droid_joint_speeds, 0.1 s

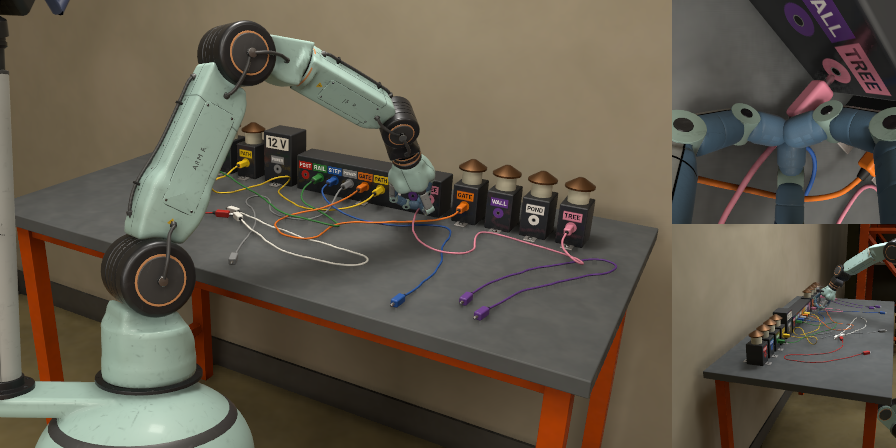R joints 57 18 95 43 35 16, 415 -477 37, 45 -28 -85, -22 -96 19, 0, tips 0 -6 133, 7 4 130, -4 8 134. Torso joints 17. Base. Camera -1051 -278 582, 93 -1 -37, -1 -100 2

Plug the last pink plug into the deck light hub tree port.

[-0.03, 0.06, -0.08, -0.04, 0.00, 0.07, 1.00, 0.000, 0.000, 0.000, 0.000, 0.000, 0.000, 0.000, 0.000, 0.000, 0.000, 0.000, 0.000, 0.00]
